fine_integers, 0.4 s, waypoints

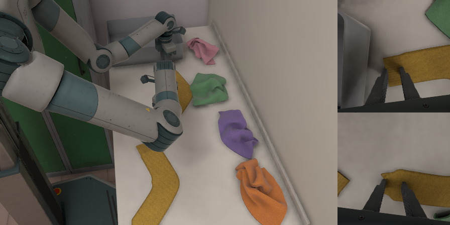R 509 23 14, 0 0 -100, 71 71 0, 40. L 605 336 15, 0 0 -100, 16 -99 0, 30. Base. Camera 258 -855 1029, 20 65 -73, 95 -30 -1
50895,2309,1414,12057,29005,54,3987,60519,33599,1487,-31281,-2497,8,2971,0,0,0

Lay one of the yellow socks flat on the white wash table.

51290,2667,1119,12055,29007,76,2506,60643,33160,1170,-31292,-2496,19,1778,-3,-9,0
